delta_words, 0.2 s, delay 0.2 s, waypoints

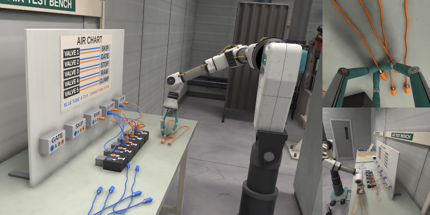R 63 593 1628, -15 95 -26, 43 -18 -88, 3, tips 0 0 199, 10 8 199, -9 5 198. Base. Camera 607, 2 26 97, 100 -7 0

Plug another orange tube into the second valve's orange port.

R up 46 tipaway 0 close 3t500507497i491493498m508495497 B500500500
